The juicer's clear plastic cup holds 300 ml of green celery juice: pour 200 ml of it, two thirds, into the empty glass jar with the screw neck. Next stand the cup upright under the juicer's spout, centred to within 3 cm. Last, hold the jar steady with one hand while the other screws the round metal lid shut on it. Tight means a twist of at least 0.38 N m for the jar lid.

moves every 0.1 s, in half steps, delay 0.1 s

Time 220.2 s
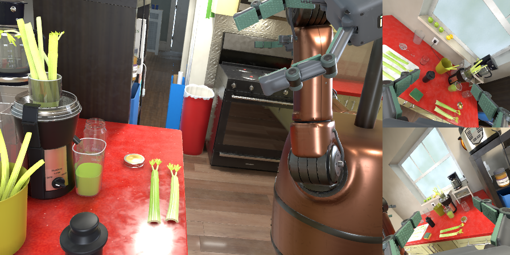C523 R575525538407507463467530589138e678589597 L522513357417555509483460590138e570491436

hold
R496504495
R489510488
R473524473504502498500
R455538456505504496500
R437554440508504495500
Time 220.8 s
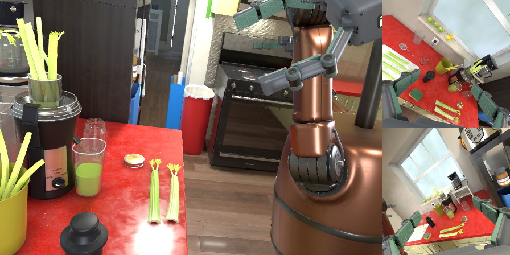C523 R574527536407507463467530590138e677588597 L522513357417555509483460590138e570491436

R424564429508506495500
R419572423508506495500
R416574421508506495500
R417574419509506494500
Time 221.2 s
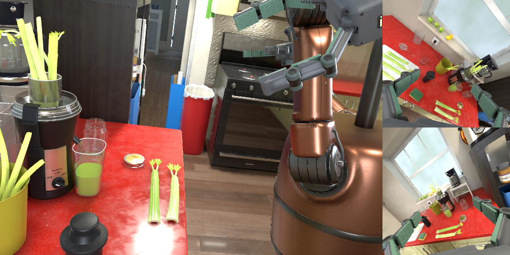C523 R560538524406512467471526592138e667581598 L522513357417555509483460590138e570491437

R415574418509506494500
R415574418509506494500
R415576418509506494500
R414576420509506494500
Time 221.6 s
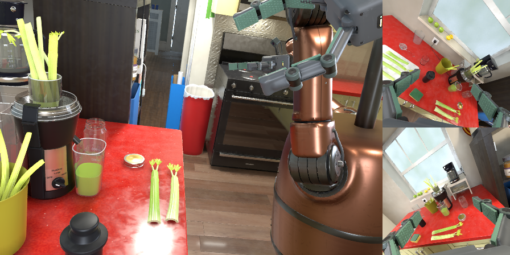C523 R547549512406516471475523594138e653578596 L522513357417555509483460590138e570491437

R415576418509506494500
R415574418509506494500
R415574418509508494500
R414574420509508494500
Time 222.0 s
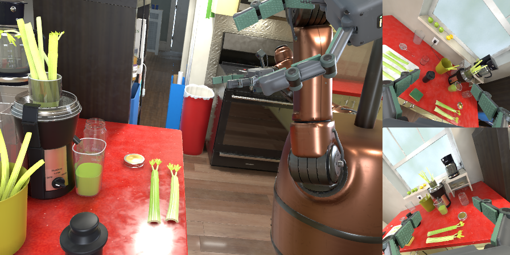C523 R533562499406520474478519596138e631578590 L522513357417555509483460590138e570491437

R412576419509508494500e385510427
R412574419509506494500
R415576418509506494500
R415576418509506494500
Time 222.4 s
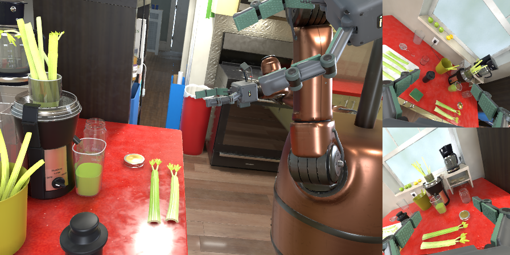C523 R516576484405525480483515597138e606580575 L522513357417555509483460590138e570491437

R415576418509506494500e412516409
R414576420510506495500e418514406
R415574418510506495500e425514403
R415576418509506494500e429518396
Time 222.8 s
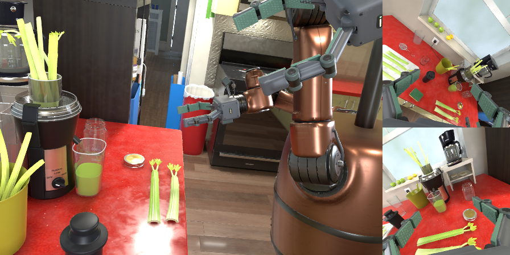C523 R503587472406529484486511598138e595582564 L522513357417555509483460590138e569491437

R414574420508506495500e436520396
R414576420508506495500e443520393
R416576421508506495500
R417574422509506494500
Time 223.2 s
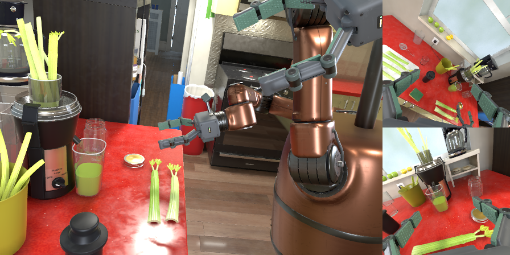C523 R488599459406533489490506599138e584585547 L522513357417555509483460590138e569491437

R421570424509506494500
R431562433508506495500e470506397
R446550448505504496500e478486414
R465534465e486472441
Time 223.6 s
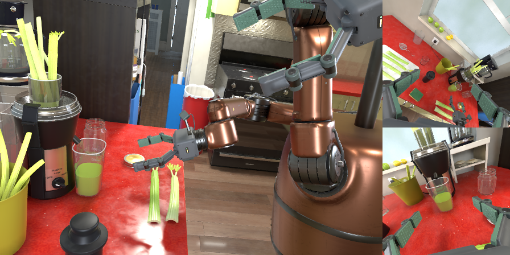C523 R475611446407536494494501600138e577588528 L522513357417555509483460590138e570491437

R480516482e493470467
R493506493500500500500e497478483
hold
hold
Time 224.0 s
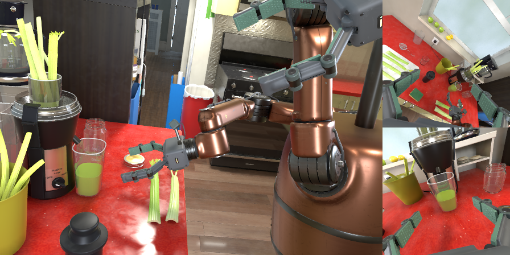C523 R470616442407537496495500600138e575583520 L522513357417555509483459590138e570491437

R500500500
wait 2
R493502500e499494494
R481506500500500500478e497486483
R459514497e496472469
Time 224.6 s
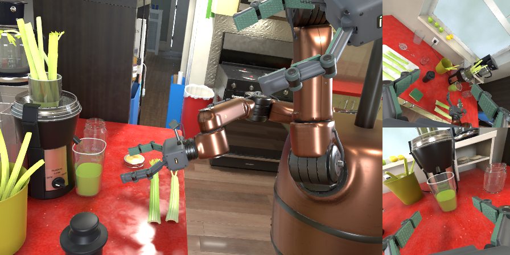C523 R469616442407537495495500600138e575583520 L522513357417555509483460590138e569491436

R440520497e495478453
R424524496e492488435
R416526497501500498482e494496425
R418522497500500500500e497502421
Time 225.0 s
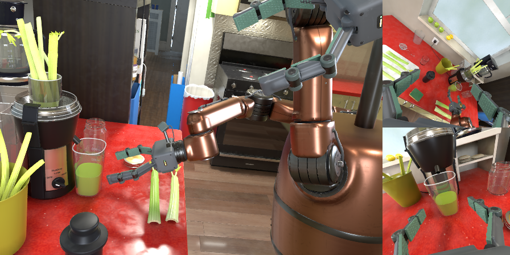C523 R461619441407537496495500600116e574580513 L522513357417555509483459590138e570491436

R427516498
R445510497
R462508499
R478504500
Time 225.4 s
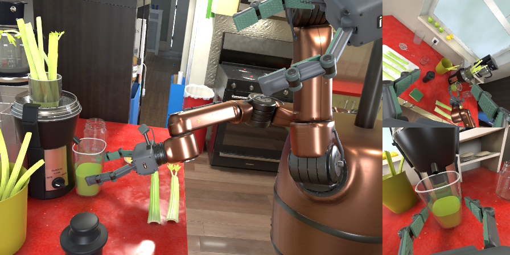C523 R447622441407538496496500600106e574582499 L522513357417555509483459590138e569491437

R490502501
R496500499500500500500
R500500500
hold
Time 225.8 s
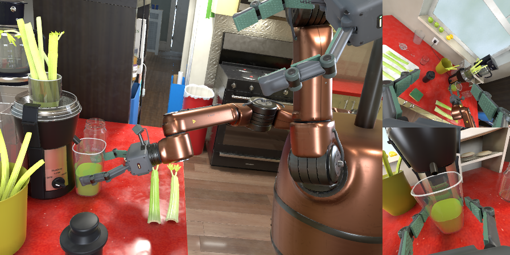C523 R445623441407538496495500600106e574582497 L522513357417555509483460590138e569491437

R502498501500500500474
hold
hold
hold
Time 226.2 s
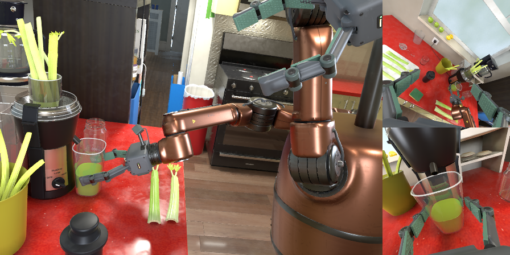C523 R445623441407538496496500600102e574582497 L522513357417555509483459590138e570491436

hold
R500500500
hold
R500500500500500500493
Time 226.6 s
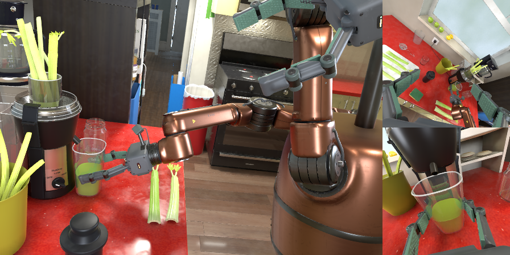C523 R445623441407538496495500600085e574582497 L522513357417555509483459590138e570491436

R500500500500500500504
hold
hold
hold
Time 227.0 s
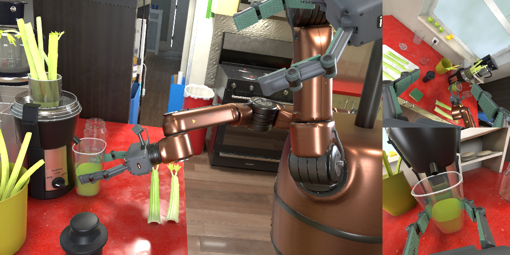C523 R445623441407538496495500600085e574582497 L522513357417555509483459590138e569491436

hold
hold
R502498501
R509498501
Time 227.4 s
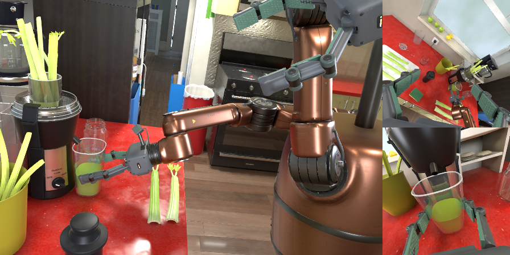C523 R445623441407538496495500600085e574582497 L522513357417555509483459590138e569491436

R516496501
R531496501
R543496504
R548494510
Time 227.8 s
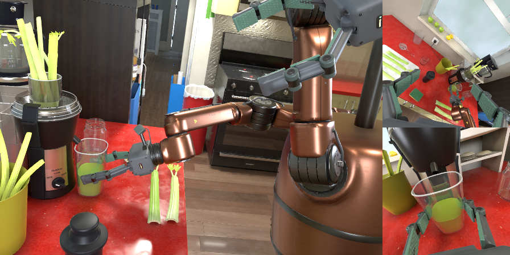C523 R447623441408538496495500600085e574581499 L521513357417555509483459590138e569491436

R550490518503500499500
R545480537507502500500
R538470556512502500500
R527460582516504501500
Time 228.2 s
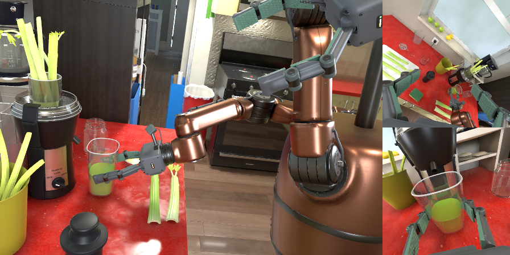C523 R455622443408538496495499600085e574578509 L521513357417555509483459590138e570491436

R520456604520504499500
R513456619523504498500e519446577
R509458628524504499500
R503462634526504500500
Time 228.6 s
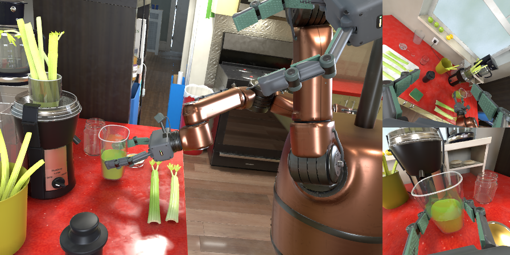C523 R459616458408538502497488599085e576572522 L521513357417555509483459590138e570491436

R500466636526506500500
R494472637526506500500
R490474637528506501500
R483476635529506500500e526470548
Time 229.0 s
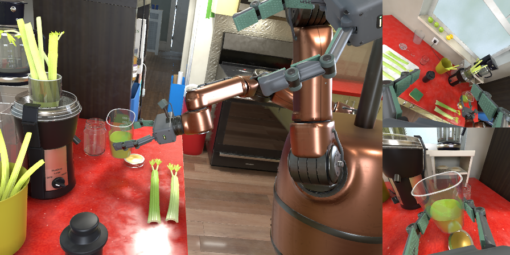C523 R460611480408538510500474596085e581565534 L522513357417555509483459590138e570491436

R479480634529506500500e520474535
R471482632529506500500
R462484628531506501500
R451486623532506499500
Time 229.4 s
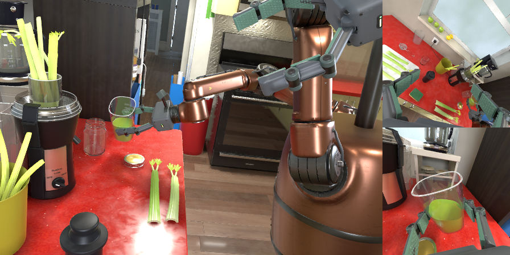C523 R456608503408536519502458591085e584561541 L522513357417555509483459590138e570491436

R441488616533506500500
R430492603533506500500
R426494591533506500500
R432496570528504501500
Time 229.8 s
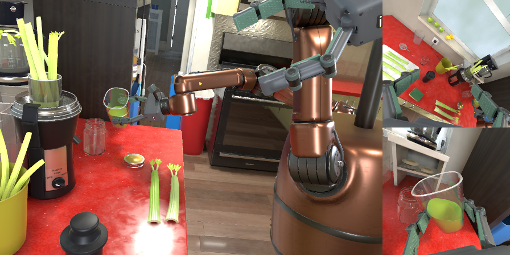C523 R447606523409532528505442581085e583563540 L522513357417555509483460590138e570491436

R447496551521504501500
R467498529513502502500
hold
hold
